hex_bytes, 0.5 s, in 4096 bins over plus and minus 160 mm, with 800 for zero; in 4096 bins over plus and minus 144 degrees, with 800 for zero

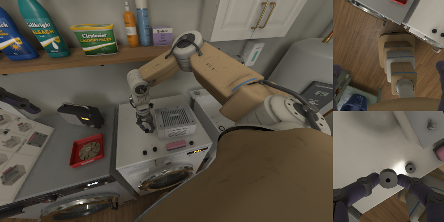R -109 513 373, -1 100 0, 91 1 -42, 20, tips 0 -19 146, 0 17 146. L -338 160 120, 0 100 0, 71 0 71, 126, tips 0 75 146, 0 -74 147. Base. Head -45 44. Camera 646, 0 70 72, 100 0 0

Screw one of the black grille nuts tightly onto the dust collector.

9E299762F8047FF4F2F55800800800800800800803804801800800800000800800800800800800800800800800800
